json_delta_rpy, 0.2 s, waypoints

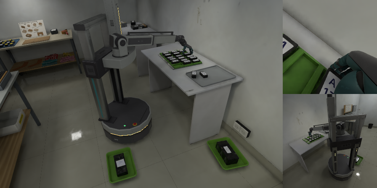R 591 651 770, -1 0 -100, 80 60 -1, 87, tips 15 -3 122, 21 100 120, 3 98 123, -12 98 119, -28 95 102. Base. Camera 828 -1374 1587, -33 75 -57, 93 35 -8

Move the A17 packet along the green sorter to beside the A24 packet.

{"arm": {"position": {"x": 0.0, "y": 0.0, "z": -0.3}, "rotation": {"roll": -0.1, "pitch": 0.0, "yaw": 0.0}, "grip": 0.78, "thumb": {"thumb_x": 0.0, "thumb_y": 2.5, "thumb_z": 0.0}, "middle": {"middle_x": 0.5, "middle_y": -1.4, "middle_z": 0.0}, "little": {"little_x": 0.0, "little_y": 0.0, "little_z": 1.0}}, "base": {"forward": -0.1, "left": 0.1, "turn_left": 0.0}}
